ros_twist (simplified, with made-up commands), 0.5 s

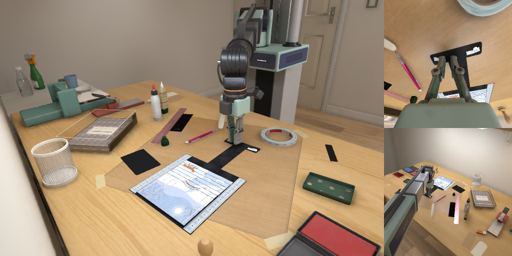R 645 399 22, 0 3 -100, 10 99 3, 12. Camera 1151 822 382, -56 -70 -44, -76 64 -5

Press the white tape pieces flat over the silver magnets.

twist: {linear: {x: 0.000, y: 0.004, z: -0.001}, angular: {x: 0.06, y: 0.00, z: 0.00}}
gripper: {position: 0.012}
